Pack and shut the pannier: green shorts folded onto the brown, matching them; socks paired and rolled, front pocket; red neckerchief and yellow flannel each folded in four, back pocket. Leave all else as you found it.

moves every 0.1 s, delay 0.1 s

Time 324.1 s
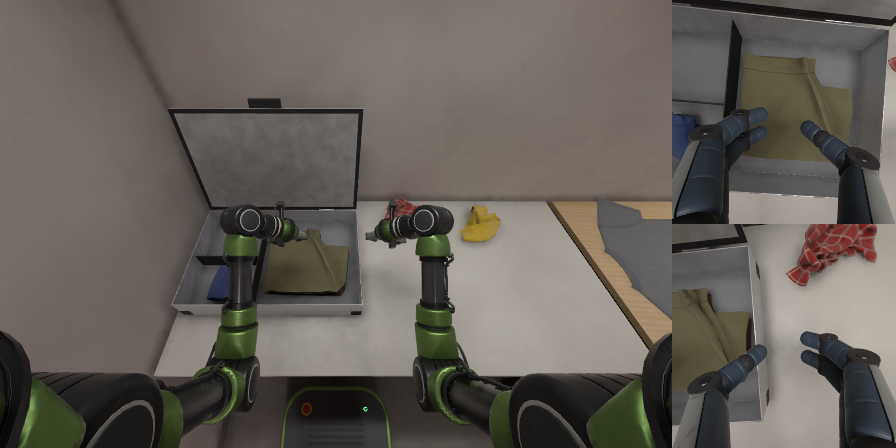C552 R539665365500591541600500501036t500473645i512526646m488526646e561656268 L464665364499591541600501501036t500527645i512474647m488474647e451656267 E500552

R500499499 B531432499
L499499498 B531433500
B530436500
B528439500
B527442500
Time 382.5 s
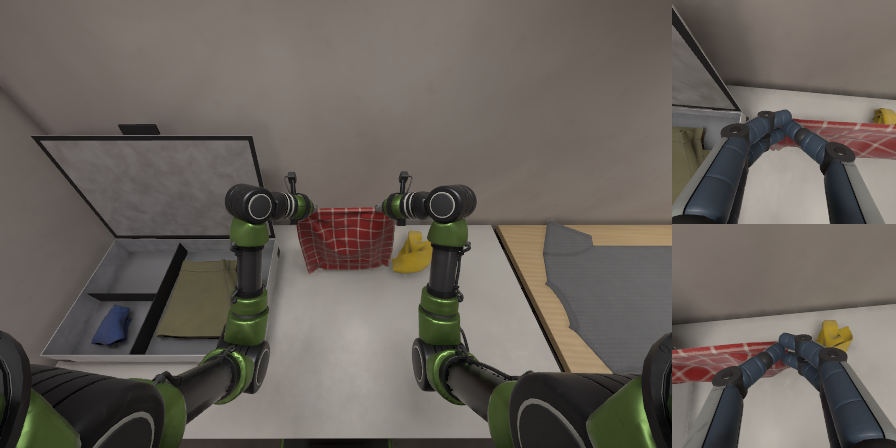C552 R540637370499579561600500501000t500493646i512503647m488504647e557653275 L476637369500579561600500501000t500506645i512499646m488496647e451653274 E500552

hold
hold
hold
hold
hold
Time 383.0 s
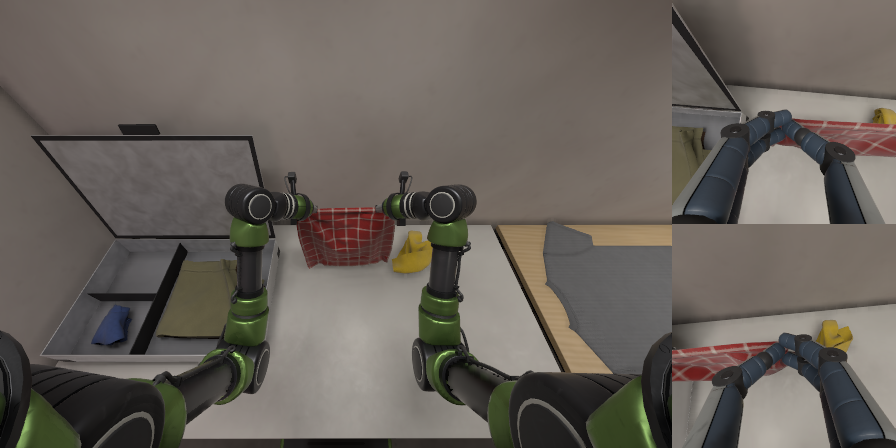C552 R540637370499579561600500501000t500493646i512503647m488504647e557653275 L476637369500579561600500501000t500506645i512499646m488496647e451653274 E500552

R500502494499500500500 L500502493
R500506488 L500506487499499500500
R500512480497500499500 L501512479498499500500
R500517474496500499500 L501516474496499500500
R500521469495500499500 L501520470495500500500
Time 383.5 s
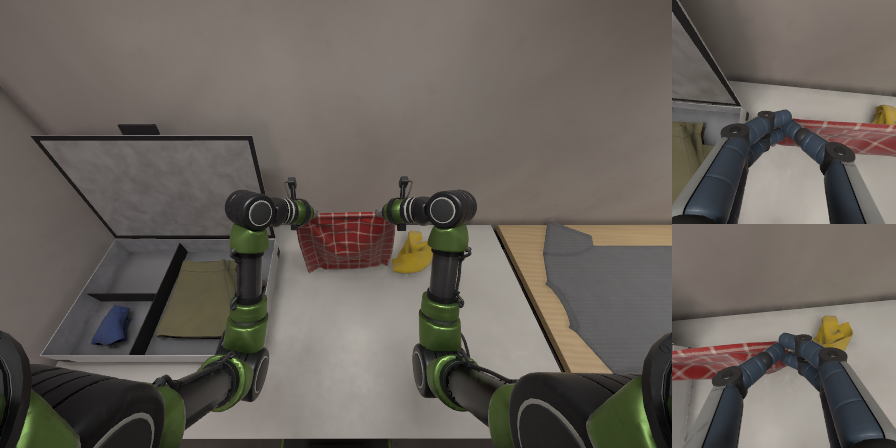C552 R540640365500581559600500501000t500493646i512503647m488504647e557655270 L476640364499580560600500502000t500506645i512499646m488496647e450655269 E500552

R500524467495500500500 L501523468495500500500
R500526467494500500500 L500526467494500500500
R500528468494500500500 L500528467494500500500
R500529468494500500500 L500529468494500500500
R500530469494500500500 L500530469494500500500
